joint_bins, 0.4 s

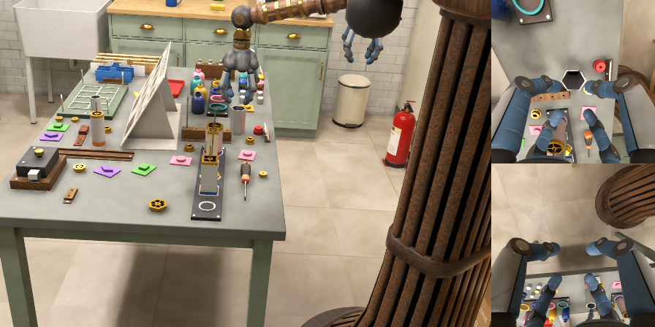R joints 68 80 -88 129 83 -98 -29, 525 -302 307, 0 0 -100, 0 100 0, 69, tips 0 -45 179, 44 0 179, 0 44 179, -44 0 179. L joints -53 86 108 84 -88 -72 58, 734 80 154, -1 0 -100, 0 -100 0, 63, tips 0 41 179, 41 0 178, 0 -41 179, -41 0 179. Torso joints 519. Base. Camera -680 1238 872, 67 -57 -48, -62 -78 6

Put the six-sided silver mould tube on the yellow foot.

128 128 128 129 127 128 128 90 128 128 128 128 128 128 128 128 128 128 128 128 130 122 129 115 131 132 138 83 128 128 128 128 128 128 128 128 128 128 128 128 129 128 128 128
